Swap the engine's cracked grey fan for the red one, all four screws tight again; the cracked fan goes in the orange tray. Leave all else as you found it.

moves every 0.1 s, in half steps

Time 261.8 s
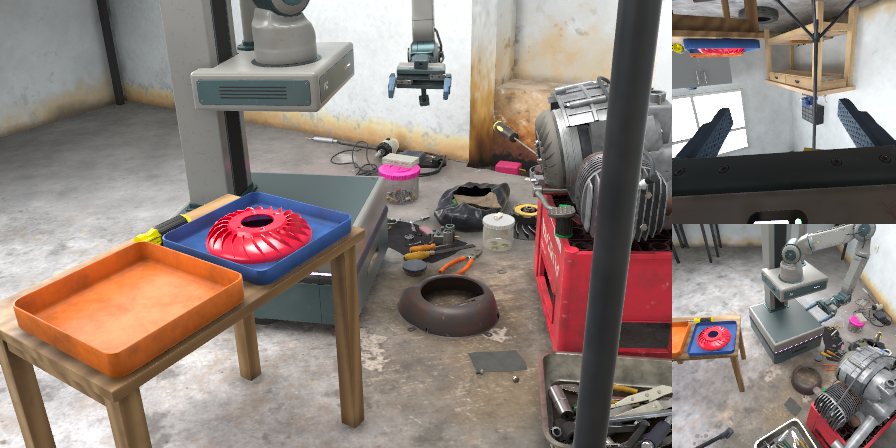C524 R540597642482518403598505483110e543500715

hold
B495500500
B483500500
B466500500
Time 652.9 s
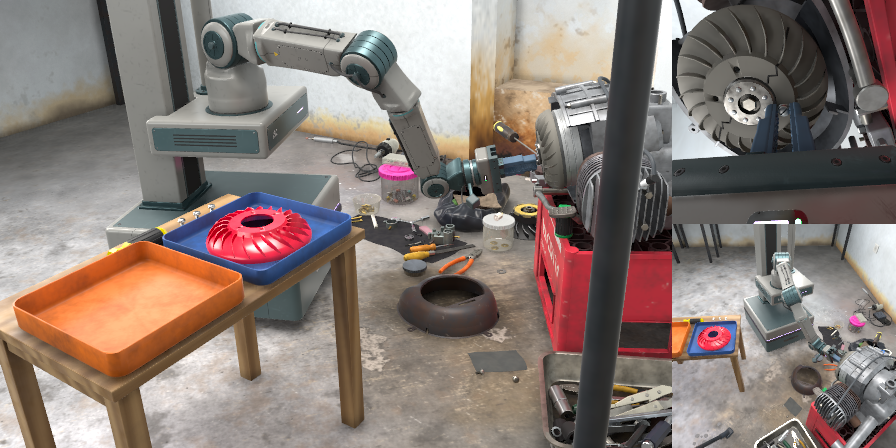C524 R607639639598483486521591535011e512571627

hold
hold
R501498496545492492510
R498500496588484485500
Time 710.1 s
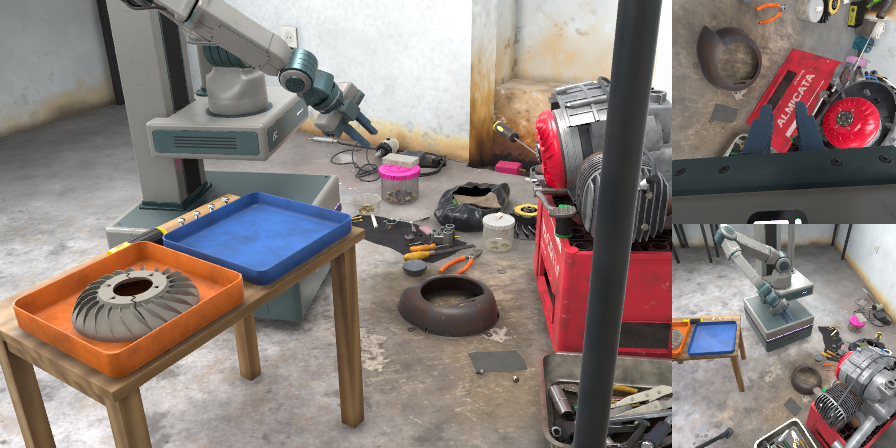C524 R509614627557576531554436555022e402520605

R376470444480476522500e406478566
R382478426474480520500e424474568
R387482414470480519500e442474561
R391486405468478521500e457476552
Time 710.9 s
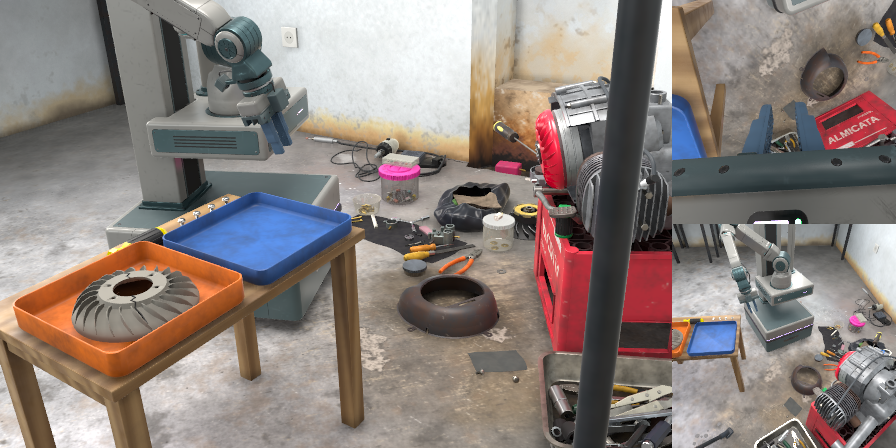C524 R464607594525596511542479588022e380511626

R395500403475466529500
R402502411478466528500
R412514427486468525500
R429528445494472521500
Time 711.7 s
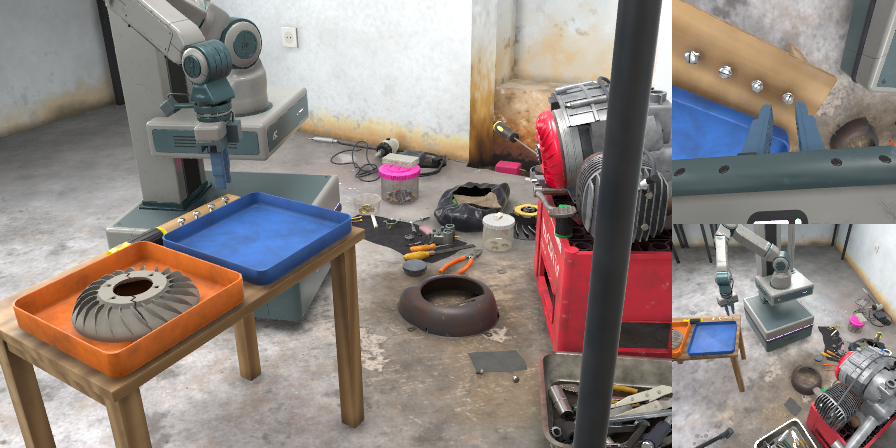C524 R438616572500600501513499599022e380515623

R500504500
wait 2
R500500500
hold
R500502500
R498512506
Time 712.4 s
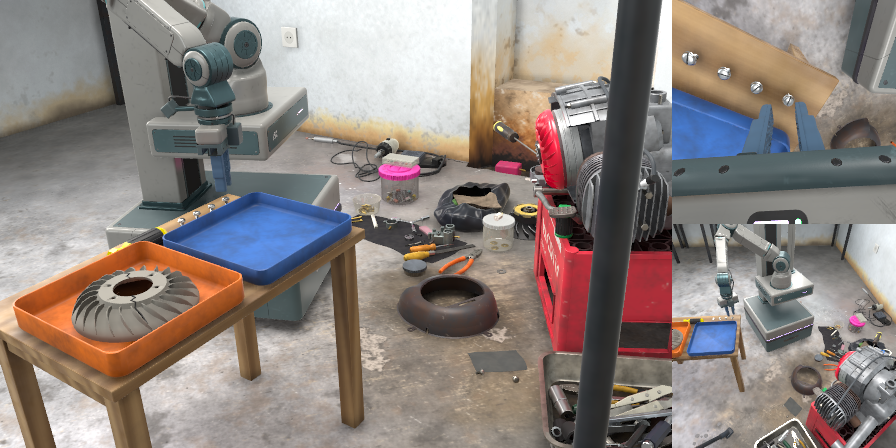C524 R438617572500600501513499599022e380515623

R497522510
R498528509
R499528504
R502526501e496518489
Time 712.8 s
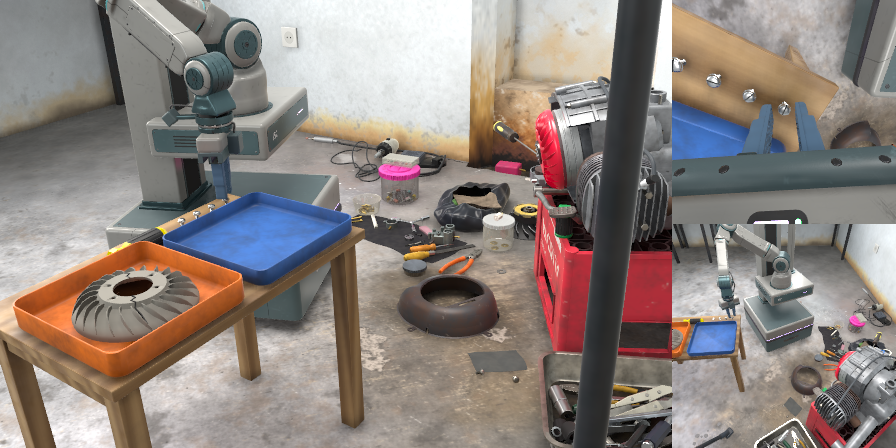C524 R438622573500600501513499599022e380517621

R502520501
R500512500
hold
hold
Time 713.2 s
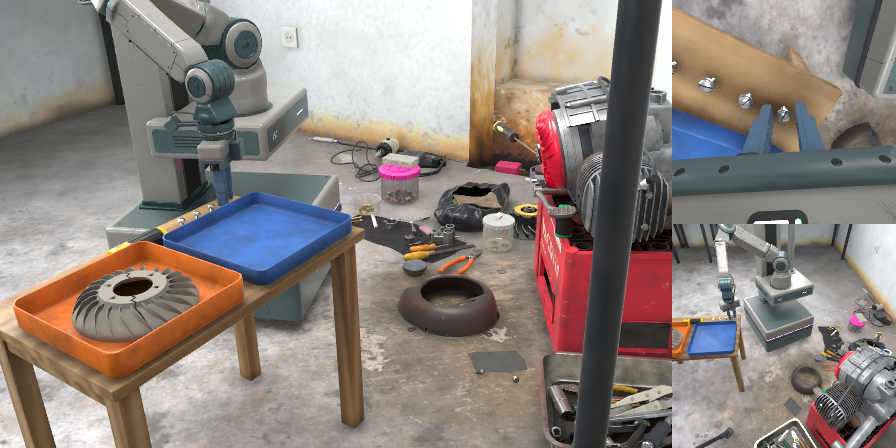C524 R438625573500600501513499599022e380519620

hold
R500502500
R500504500
R500508500
R500508500
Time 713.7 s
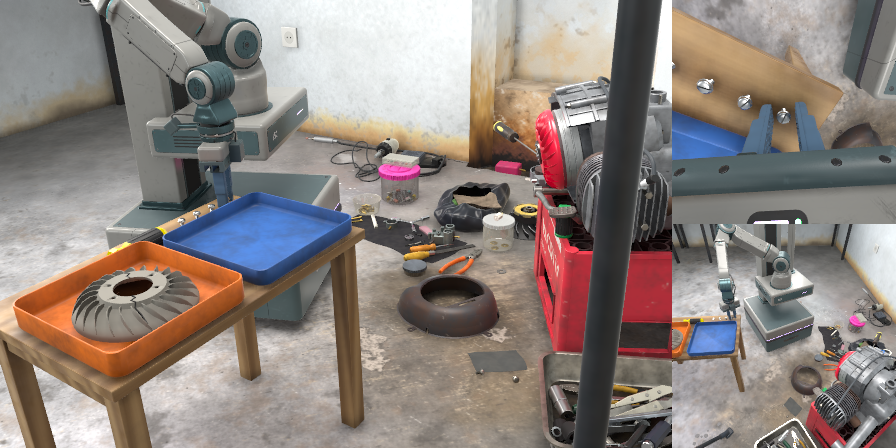C524 R438626573500600501513499599022e380519620

R500508500
R500508500
R500508500
R500500500
hold
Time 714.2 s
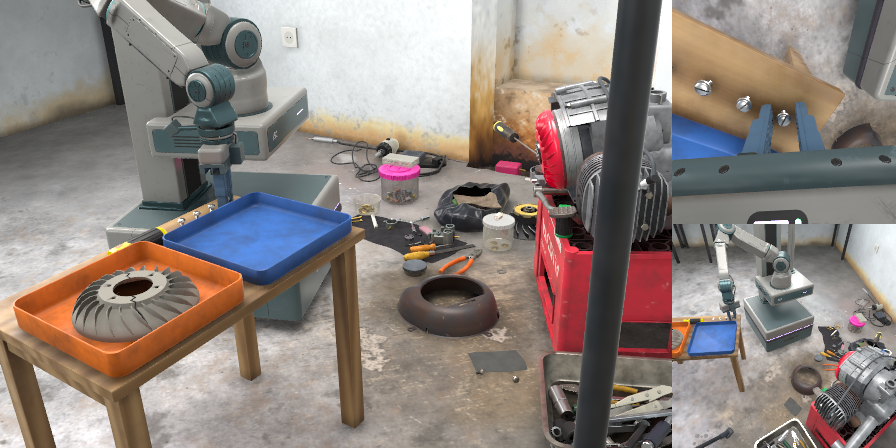C524 R438627573500600501513499599022e380520619

hold
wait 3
R500494500
R501486498
R501484498
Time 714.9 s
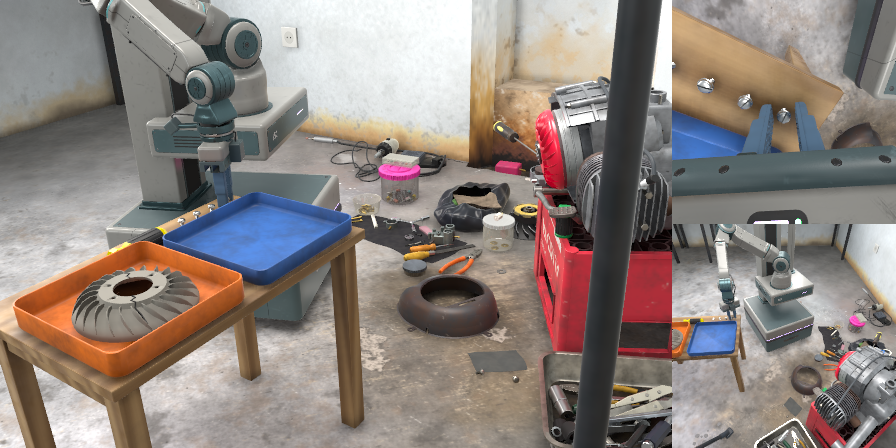C524 R438625573500600500513500599022e380519620

R501488498
R500492500
hold
hold
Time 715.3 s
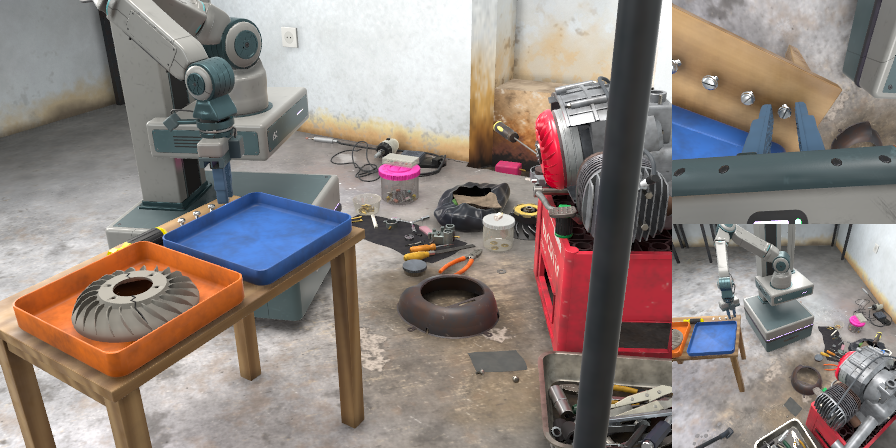C524 R438624573500600500513500599022e380518620

hold
R500500500500500500477
hold
hold
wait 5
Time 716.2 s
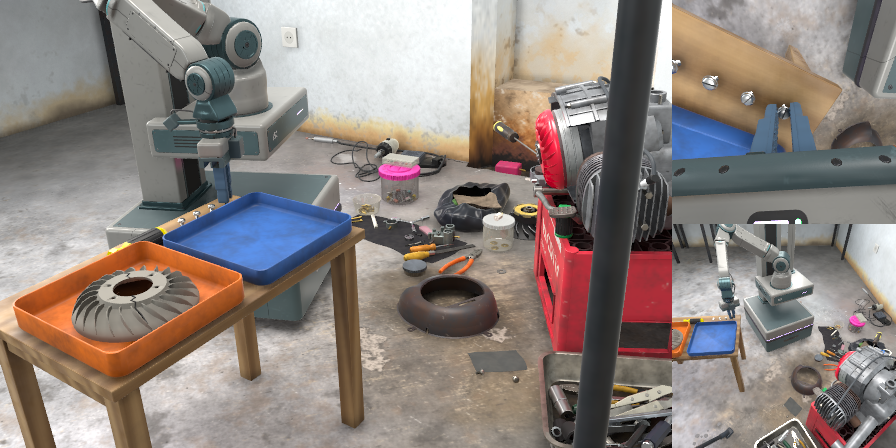C524 R438624573500600500513500599012e380518620

R499474502
R505448504498494499500
R530432513491472495500
R562440525484448495500e500472526
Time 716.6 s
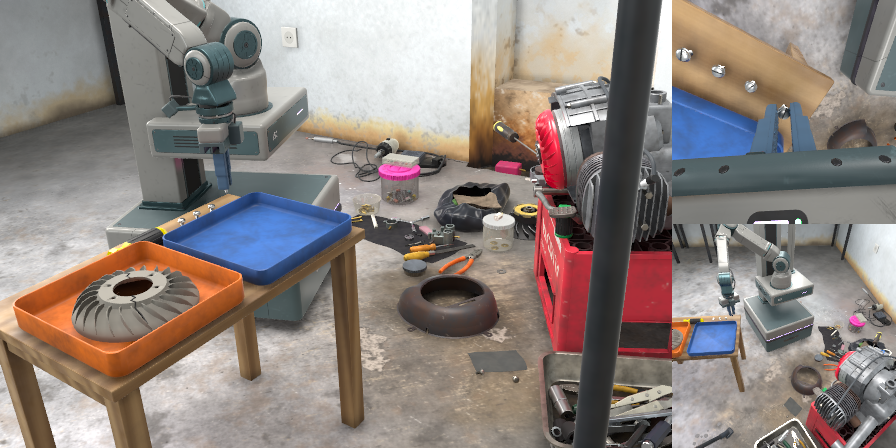C524 R440616574501600498506502600012e380514624

R594464535478426496500
R613494537474416498500
R621516536471410498500
R620522535470410499500e545514452
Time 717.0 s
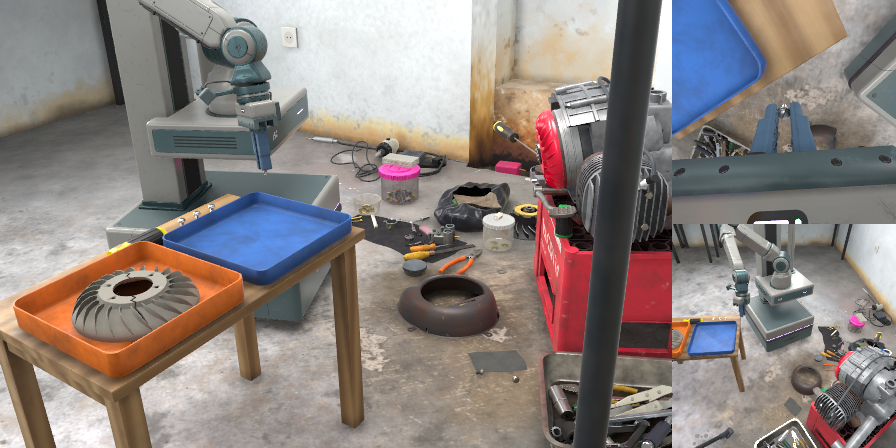C524 R461612581508598483453519586012e385511622

R619528532469410501500e551522444
R621532530467412500500e559528440
R619534532464412500500e566532438
R619534532463414502500e569540434
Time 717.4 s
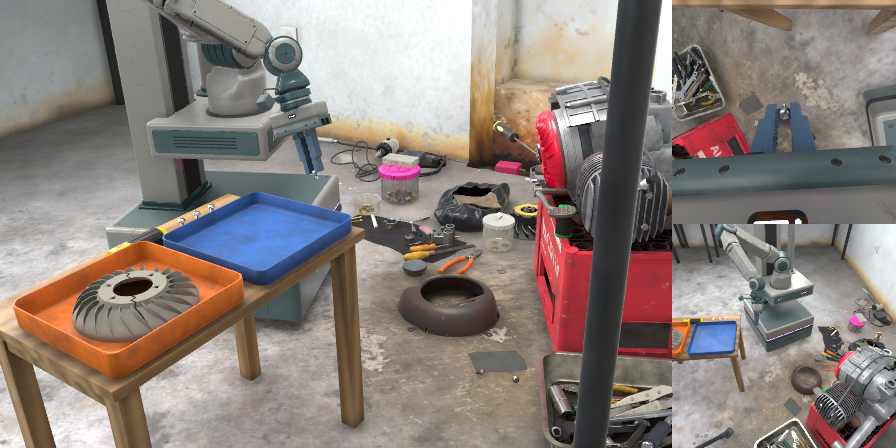C524 R485619587522593470413533537012e397516610

R618534534459416501500e573550435
R617536535457416500500e573560438
R616536540453418499500e577568440
R617536542451420498500e581576444
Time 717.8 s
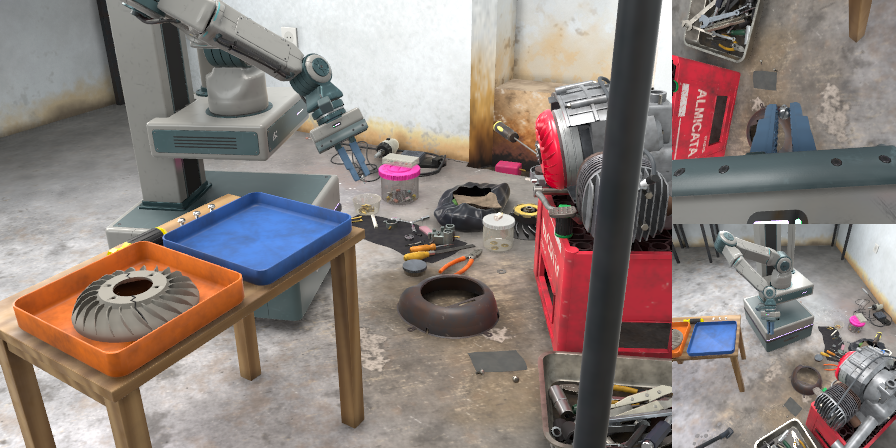C524 R508626594542583463410533472012e413527598

R613534547445424495500e584580451
R609534549441426495500e588582459
R605532554438430492500e593584468
R603530557433434491500e601582477
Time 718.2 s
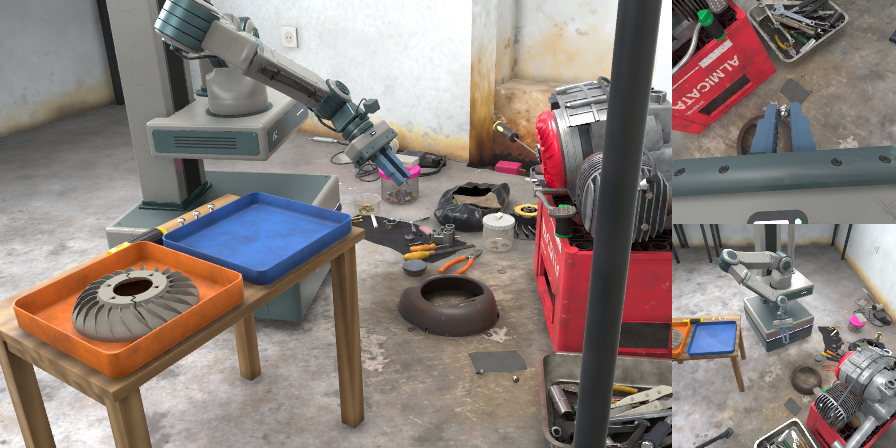C524 R531633605565566462439514422012e431543589

R597526560429440488500e607580487
R593524562424444487500e611578497
R589520564421450484500e613574507
R587520567419456483500e625568521
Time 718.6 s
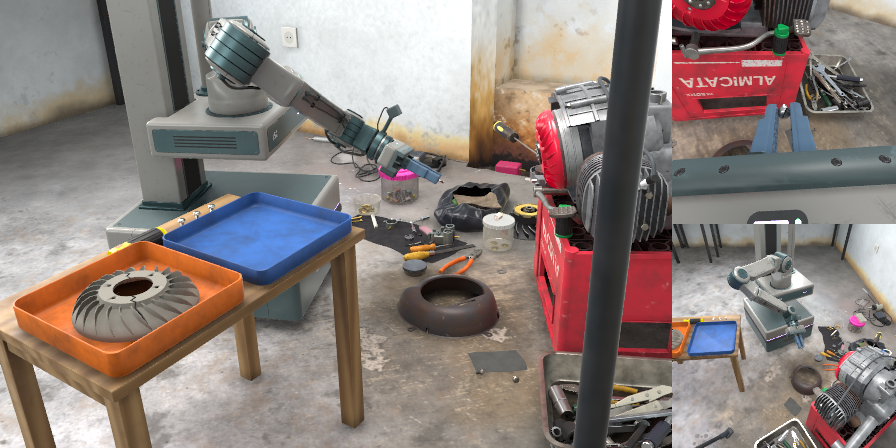C524 R548637616582544464471478407012e453558588

R586516569416462481500
R586514569415466479500
R590512567412472480500
R595512564413476478500e617554565
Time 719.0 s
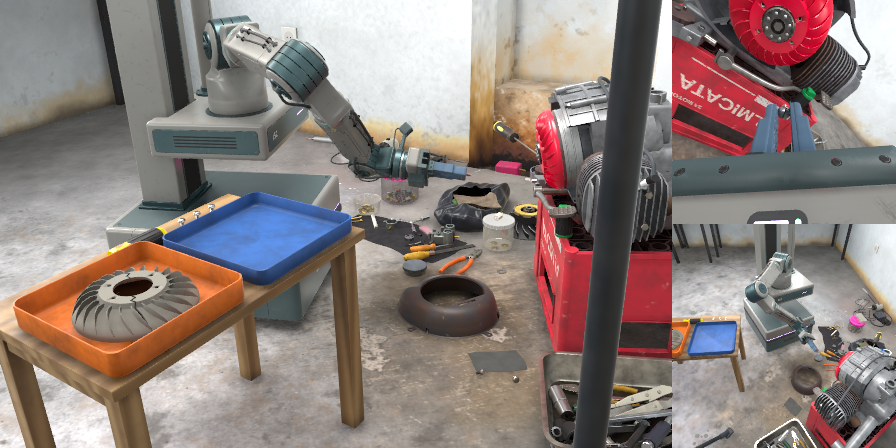C524 R567641631596508473488425435012e480569598

R601510556418482479500e603552570
R601508543428488482500
R594498525445494485500
R582494508463496492500
